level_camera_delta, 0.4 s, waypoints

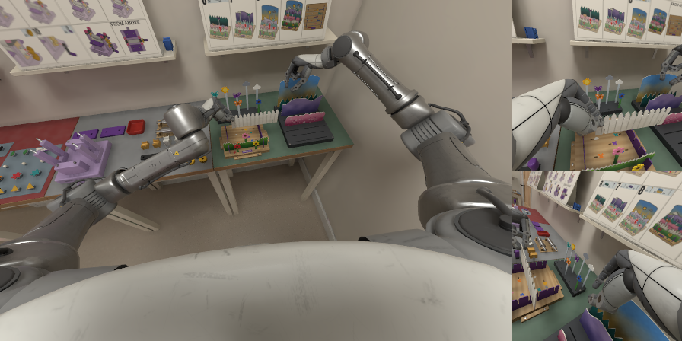R 139 422 638, -34 94 -4, -70 -23 67, 4, tips 16 36 134, 17 65 135, 7 47 80, -11 43 71. L -94 463 501, 57 78 26, 29 11 -95, 0, tips 18 -47 133, 18 -58 135, 7 -49 68, -11 -47 60. Base. Camera 620, 0 86 50, 100 0 0

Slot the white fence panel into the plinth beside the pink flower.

R500500500500500500499t500500500i500500500m500500500r500500500 L456520476499500500500t505461477i509543472m500500500r500501500 B500500500
